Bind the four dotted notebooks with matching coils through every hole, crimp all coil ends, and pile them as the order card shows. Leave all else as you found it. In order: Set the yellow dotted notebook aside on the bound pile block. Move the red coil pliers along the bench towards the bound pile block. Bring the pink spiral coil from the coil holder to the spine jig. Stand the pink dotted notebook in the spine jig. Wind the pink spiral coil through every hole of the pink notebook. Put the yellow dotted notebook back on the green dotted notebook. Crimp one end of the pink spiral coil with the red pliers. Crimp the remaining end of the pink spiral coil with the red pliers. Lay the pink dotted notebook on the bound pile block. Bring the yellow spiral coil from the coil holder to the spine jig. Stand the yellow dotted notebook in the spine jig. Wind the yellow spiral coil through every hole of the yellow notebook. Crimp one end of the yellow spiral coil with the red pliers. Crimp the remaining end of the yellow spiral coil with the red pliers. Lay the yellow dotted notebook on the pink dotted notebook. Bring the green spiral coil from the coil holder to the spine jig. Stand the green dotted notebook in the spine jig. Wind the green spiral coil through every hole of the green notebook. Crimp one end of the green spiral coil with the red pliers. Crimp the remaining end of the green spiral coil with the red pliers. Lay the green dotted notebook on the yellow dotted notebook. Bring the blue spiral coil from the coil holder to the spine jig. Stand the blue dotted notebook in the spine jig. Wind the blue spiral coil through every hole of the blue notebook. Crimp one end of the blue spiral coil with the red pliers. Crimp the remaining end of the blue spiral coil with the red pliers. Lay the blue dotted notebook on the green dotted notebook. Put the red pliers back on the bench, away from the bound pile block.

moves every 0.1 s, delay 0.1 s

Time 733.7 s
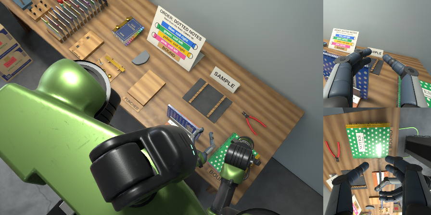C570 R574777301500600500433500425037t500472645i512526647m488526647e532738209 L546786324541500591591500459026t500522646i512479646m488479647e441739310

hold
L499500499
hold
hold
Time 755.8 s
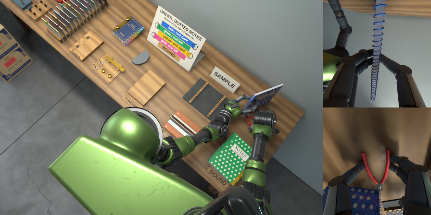C570 R620829346499600499423498437059t500460646i512540647m488532647e580754256 L613807371595496532468503595002t500509645i512489646m488490647e503762299

Rt500510499i500492499m500499499
R500500499t500519496i500485498m500498498
Rt500524495i500482498m500495498
Rt500515497i500488498m500491498
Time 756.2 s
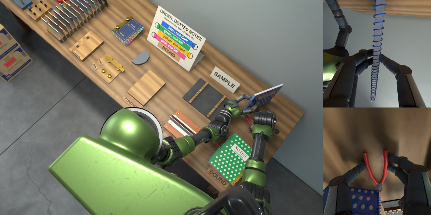C570 R620830346499600499423498437039t500474643i512530646m488529646e580754256 L613807371595496532468503595002t500509645i512489646m488490647e504762299

Rt500510498i500488498m500485497
Rt500507499i500488497m500483496
Rt500509499i500489498m500485497
Rt500511498 Lt500481491
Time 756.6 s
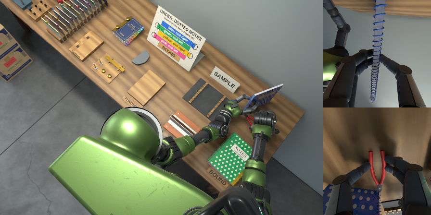C570 R620829346498600499423498437030t500476644i512524645m488523645e580754256 L613807371595496532468503595002t500509645i512489646m488490647e503762299

Rt500513497
hold
hold
Rt500506498i500495499m500493498
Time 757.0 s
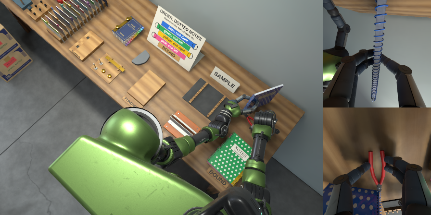C570 R620829346499600499423498437030t500476644i512524645m488523646e580754256 L613807371595496532468504595002t500509645i512490646m488490647e504762299

Rt500499500i500499500m500499500
Rt500498500i500501500m500501500
Rt500497500i500503500m500503500
Rt500497500i500504500m500504500
Rt500492501i500509500m500509500
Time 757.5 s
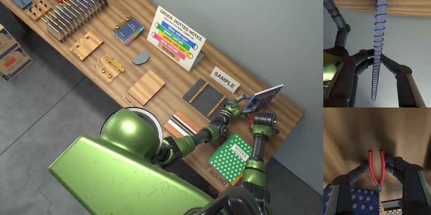C570 R620830346498600499423498437035t500473644i512526646m488526646e580754256 L613807371595496532468504595002t500509645i512490646m488490647e503762299

Rt500481501i500519500m500519500
Rt500471500i500528499m500522500
Rt500472499i500527499m500517500
Rt500478498i500511500
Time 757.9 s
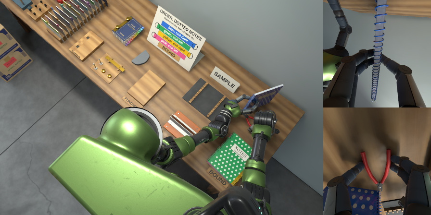C570 R620829346499600499423498437077t500452645i512548646m488545647e580754256 L613807371595496532468503595002t500509645i512490646m488490647e503762299

Rt500498500i500499501m500503500
Rt500507501i500493501
Rt500510501
hold
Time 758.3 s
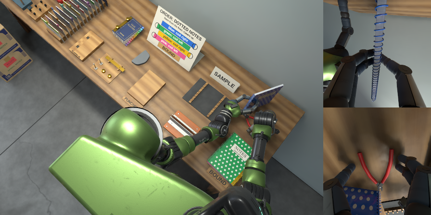C570 R620830346498600499423498437089t500444645i512552647m488550647e580754256 L613807371595496532468504595002t500509645i512490646m488490647e503762299

hold
hold
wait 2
L500490500
L500483500
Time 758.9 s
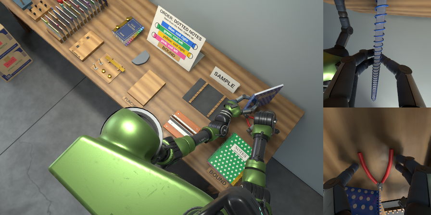C570 R620830346498600499423498437084t500448645i512550647m488550647e580754256 L613807371595496532468503595002t500509645i512490646m488490647e503762299

L500483500
L499489499
hold
hold
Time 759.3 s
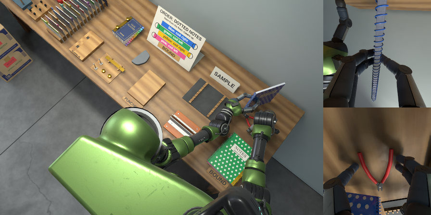C570 R620830346498600499423498437084t500448645i512550647m488550647e580754256 L613803372595496532468504595002t500509645i512490646m488490647e501763297

hold
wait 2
L497497502492500498500
L494495504484500496500
L492494505477500494500
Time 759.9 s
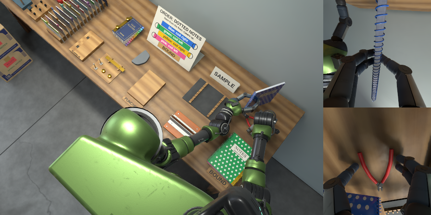C570 R620830346498600499423498437084t500449645i512550647m488550647e580754256 L612802373594496533468511594002t500509645i512490646m488490647e500763297

L492493505475501493500
L492493505474501493500
L492493505474501493500
L493493504474501493500
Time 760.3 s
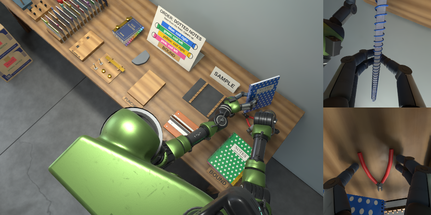C570 R620830346498600499423498437084t500449645i512550647m488550647e580754256 L610801375594499533470540587002t500509645i512490646m488490647e495764295

L494493504474501492500
L495494504473501492500
L495495504472501491500
L495496504469500490500
